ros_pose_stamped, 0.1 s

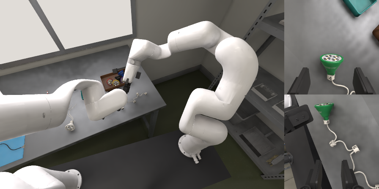R 435 -55 112, -48 45 -76, 72 -30 -63, 29. L 360 75 89, 46 29 -84, 80 -55 25, 63. Camera -32 -20 696, 56 -16 -81, -27 -96 0
right_pose: {position: {x: 0.4346, y: -0.0553, z: 0.1123}, orientation: {x: -0.800, y: -0.488, z: 0.092, w: 0.336}}
right_gripper: {position: 0.0289}
left_pose: {position: {x: 0.3603, y: 0.0746, z: 0.0893}, orientation: {x: -0.832, y: -0.476, z: -0.284, w: 0.014}}
left_gripper: {position: 0.0635}

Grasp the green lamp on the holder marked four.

right_pose: {position: {x: 0.4347, y: -0.0554, z: 0.1124}, orientation: {x: -0.800, y: -0.488, z: 0.092, w: 0.336}}
right_gripper: {position: 0.0295}
left_pose: {position: {x: 0.3730, y: 0.0826, z: 0.0654}, orientation: {x: -0.839, y: -0.463, z: -0.284, w: 0.013}}
